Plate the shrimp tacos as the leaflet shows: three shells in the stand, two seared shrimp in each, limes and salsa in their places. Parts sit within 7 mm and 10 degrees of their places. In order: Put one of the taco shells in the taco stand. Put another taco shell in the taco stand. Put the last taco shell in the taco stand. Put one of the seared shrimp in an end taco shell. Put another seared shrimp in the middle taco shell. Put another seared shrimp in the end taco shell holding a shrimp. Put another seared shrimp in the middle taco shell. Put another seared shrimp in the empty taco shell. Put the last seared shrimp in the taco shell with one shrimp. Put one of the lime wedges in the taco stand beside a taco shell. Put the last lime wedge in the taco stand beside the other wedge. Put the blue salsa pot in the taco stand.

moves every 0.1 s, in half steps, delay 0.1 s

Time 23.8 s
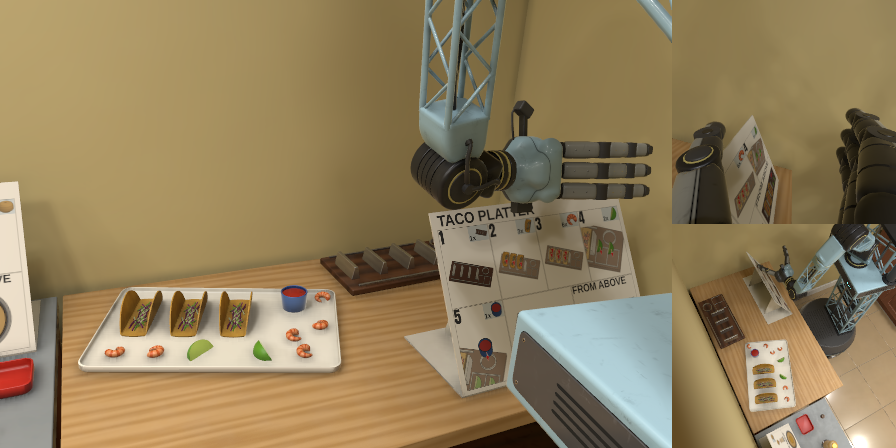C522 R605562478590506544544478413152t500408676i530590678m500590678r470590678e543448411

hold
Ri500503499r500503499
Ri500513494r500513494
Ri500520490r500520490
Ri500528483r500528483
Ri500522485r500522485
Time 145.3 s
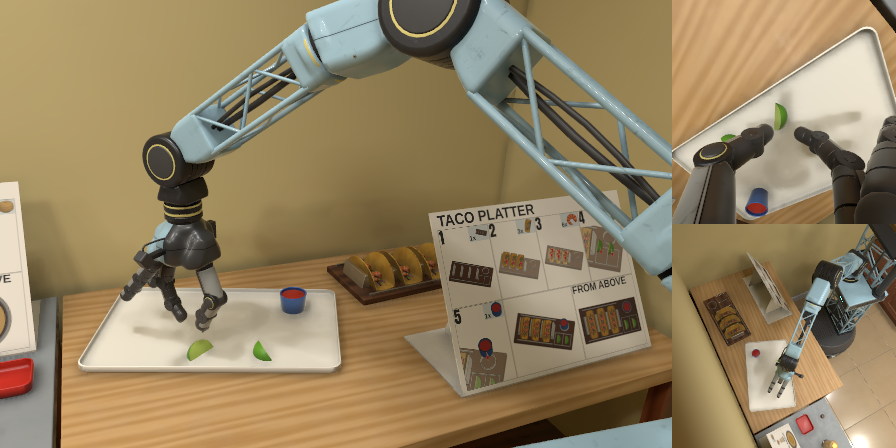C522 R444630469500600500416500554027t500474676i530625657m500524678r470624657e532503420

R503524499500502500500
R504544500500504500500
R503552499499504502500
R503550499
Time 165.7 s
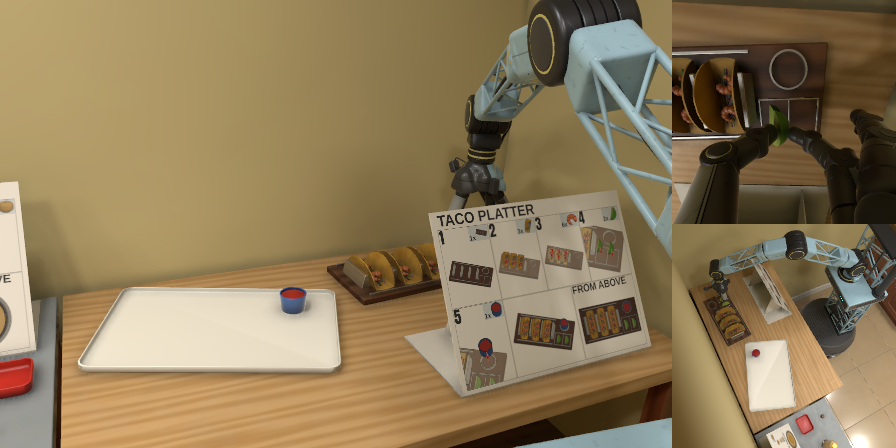C522 R586627562500600501593500538011t500480676i530595676m500514677r470594676e584511453

R529514513
R512508506
R506504501
hold
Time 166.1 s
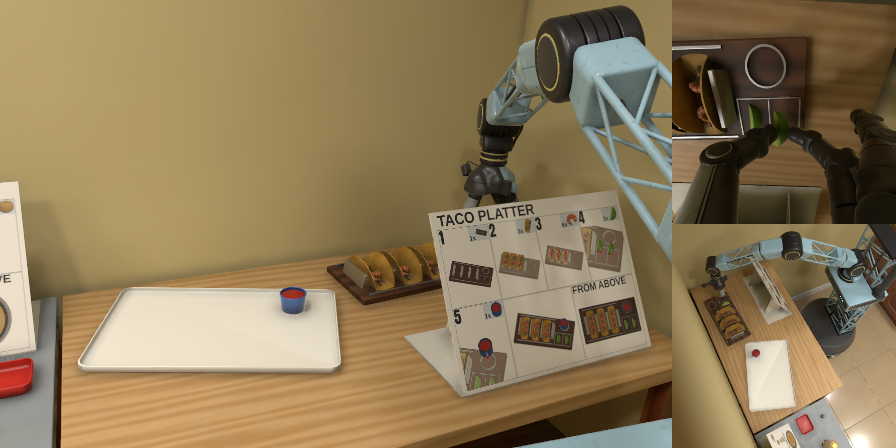C522 R593630564500600499593500538011t500480676i530595676m500514677r470594676e589517458

R500500500
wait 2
R503516499500496500500
R504534500500492500500
R504546500500492500500
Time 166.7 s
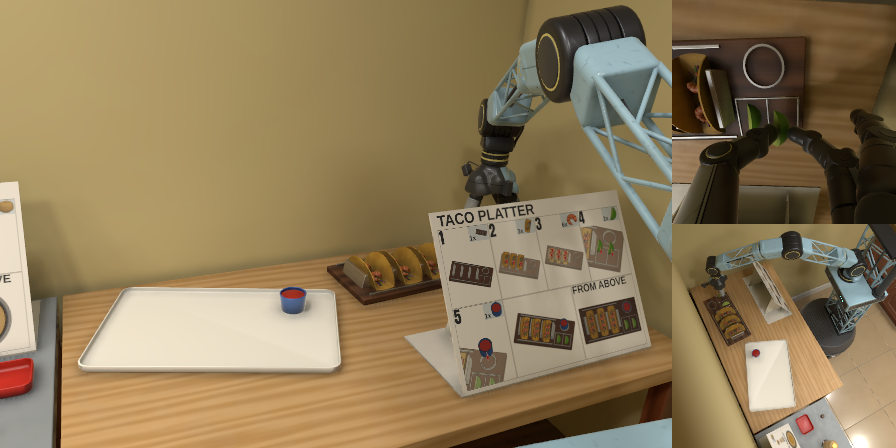C522 R593630565500600500592500538011t500480676i530595676m500514677r470594676e589517458

R502540501
R498530499
R500522500t500506498m500493498
R500512500t500502499m500498499
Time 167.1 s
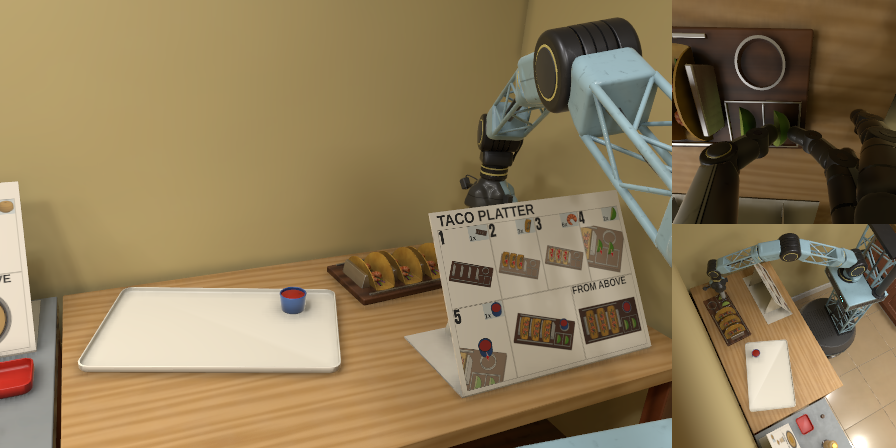C522 R593639565500600500591500542011t500480676i530595676m500514677r470594676e590522460

Rt500499500m500500499
Rm500500499
Rt500499500m500501500
R500500500t500499500
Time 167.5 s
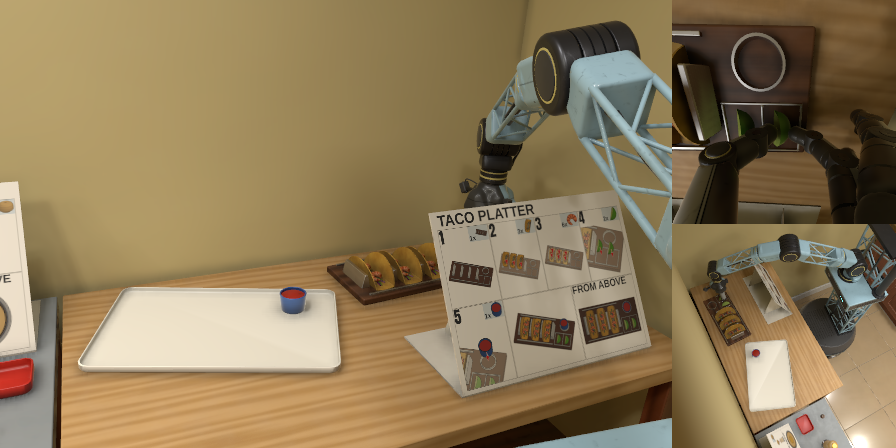C522 R593640565500600500591500542014t500479676i530595676m500516677r470594676e590522460

Rt500499500
hold
hold
R500482500i500511494m500502500r500511494
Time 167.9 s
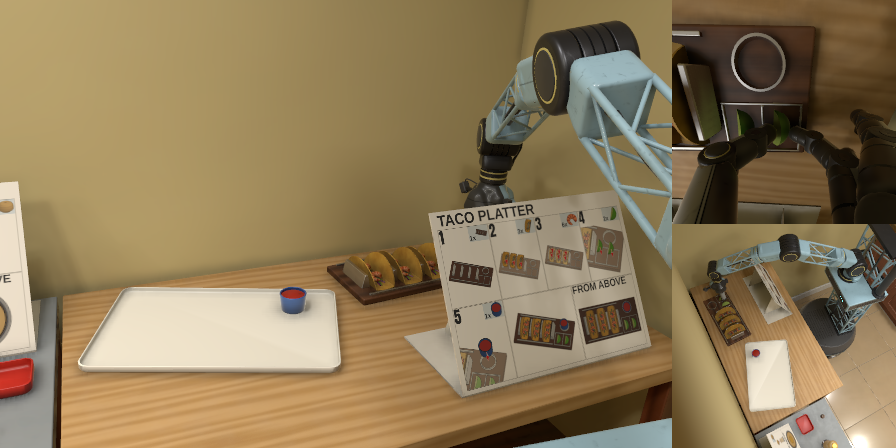C522 R593640565500600500591500542015t500478676i530595676m500517677r470594676e590522460

R498462499i500517491m500503500r500520489
R485434494504500502500t500496500i500520488m500507501r500520489
R466422487506500501500t500492500i500516489m500509501r500515490
R430428479517500502500t500489500i500512490m500511500r500512491
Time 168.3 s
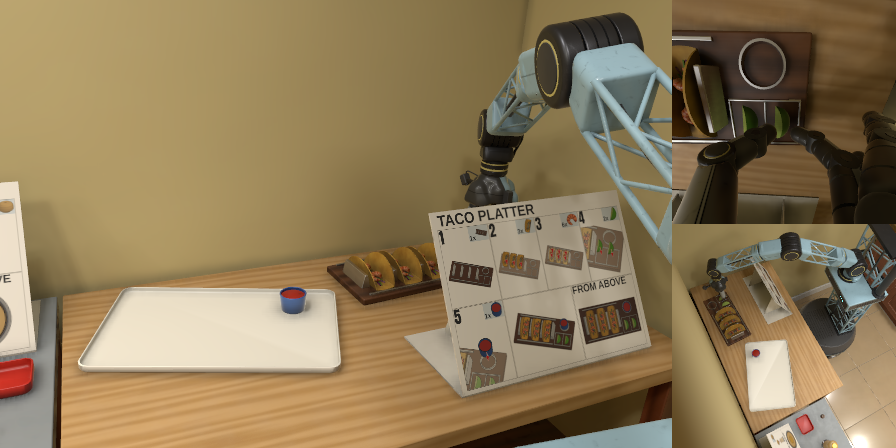C522 R592631564499600501591500542021t500476676i530613667m500521678r470614666e588514456

R400448471527502505500t500488500i500509493m500512500r500509493
R381472469534502509500t500488500i500506495m500512500r500506495
R377484472537502510500t500488500m500512500
R376496474539502511500t500488500m500511500
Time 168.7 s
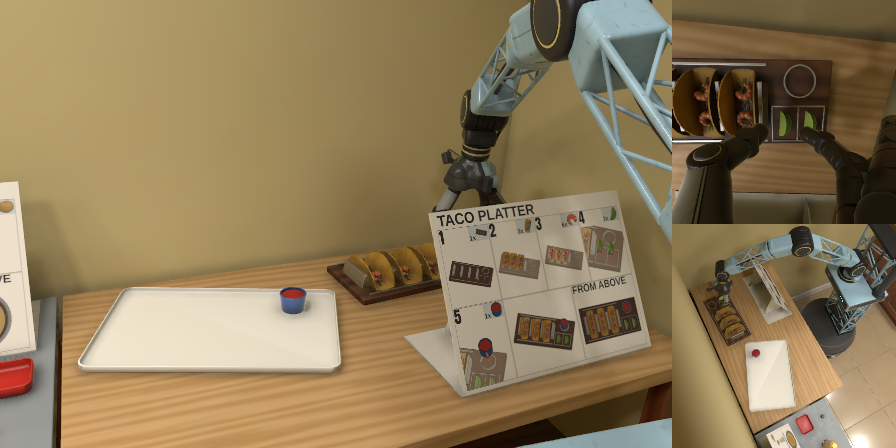C522 R575622560496598517591497541045t500465676i530624657m500533678r470624658e581500446

R373500474538502513500i500502498m500508500r500503497
R373502472531502514500
R373502472525500513500i500504496
R373502470520500510500
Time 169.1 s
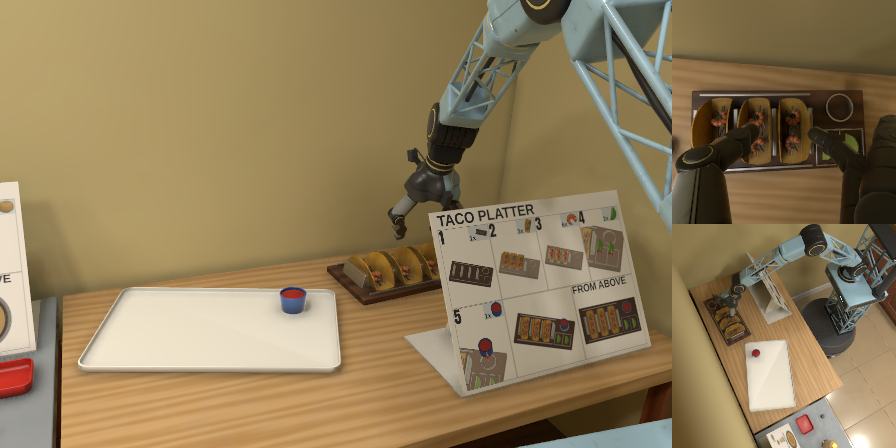C522 R549621555488591540592495538066t500454676i530622660m500544678r470622660e572490435

R374502468515500510500r500504496
R375500462511502510500i500504496
R379500455509502509500
R381500447i500503497r500503497
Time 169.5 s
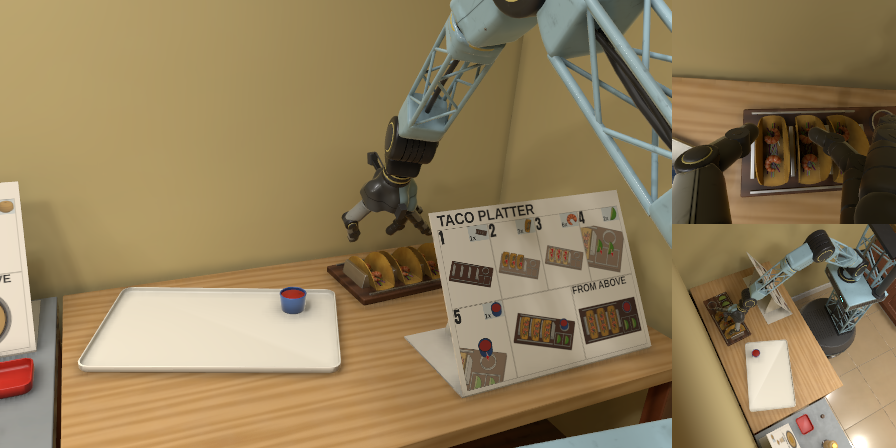C522 R524622549482585550593497537067t500454676i530622660m500544678r470622660e561489428

R385500440499502502500
R394500431495502497500e418506441
R401500421489502494500e422504437
R417502409489502492500r500503497e424502429
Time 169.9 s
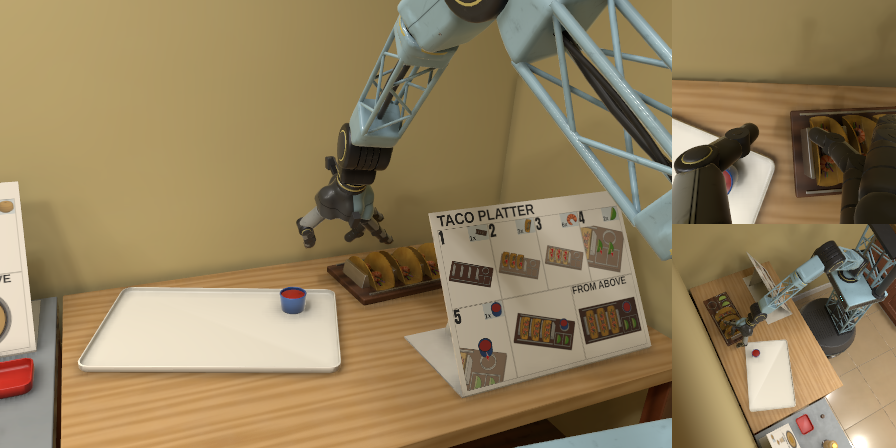C522 R501622537481584550593499536067t500453676i530621660m500544678r470621660e545490418

R427504399489502490500i500503497e426500421
R449510390491502491500
R472510393493500492500r500503497
R493512418494500495500i500503497
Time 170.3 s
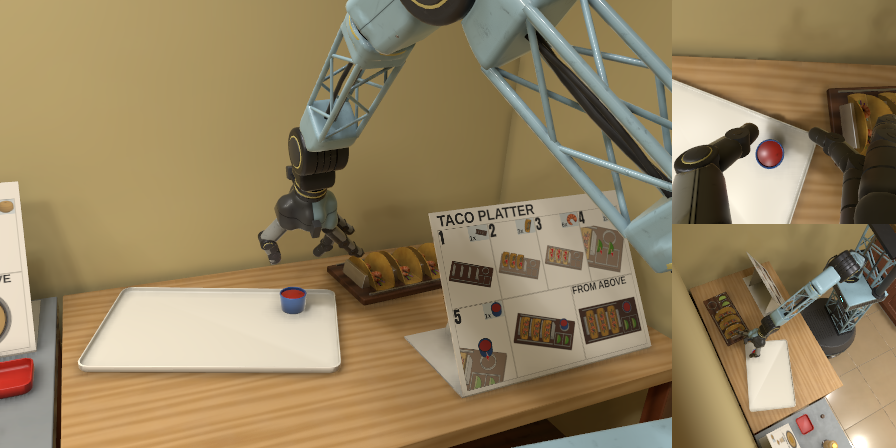C522 R486623514487589544594496535067t500453676i530620661m500544678r470620661e530488400

R502510449
R506508476r500503497
R506506489i500503497
R503500495r500503497
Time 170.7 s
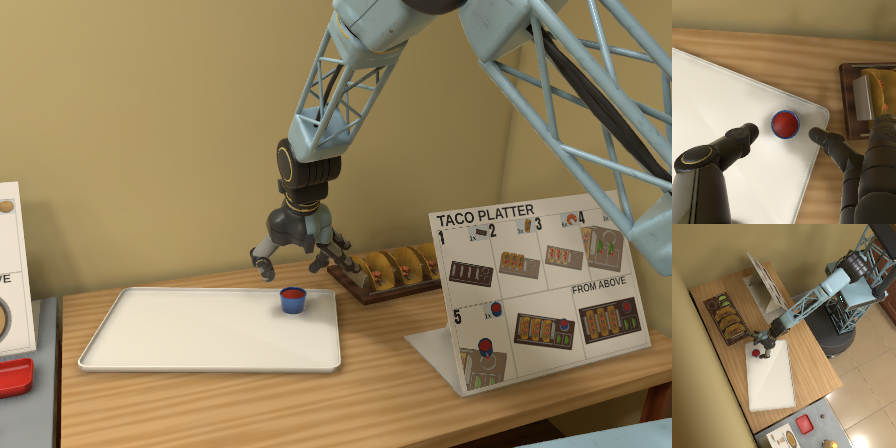C522 R486625505489590542593495535067t500453676i530619662m500544678r470619662e529487396

R501500498i500503497r500503497
Ri500507494
hold
Ri500508493
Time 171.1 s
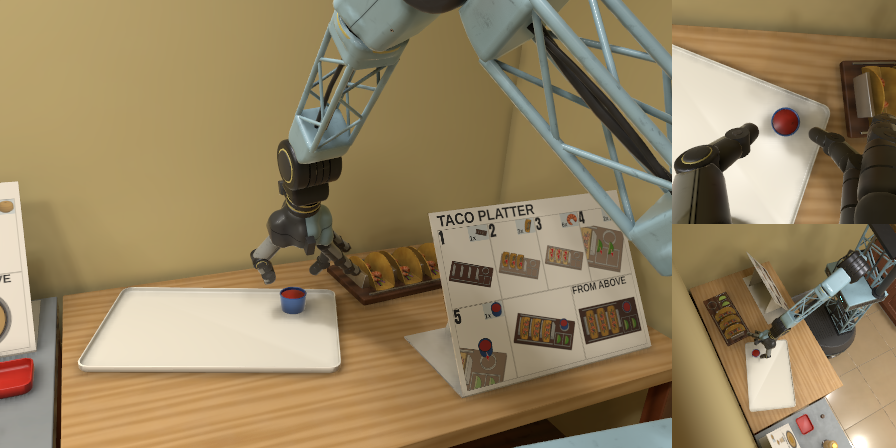C522 R486625504489590542593495535067t500453676i530618663m500544678r470616664e529486395

Ri500503497r500506495
hold
R502506501
R503516506r500505496
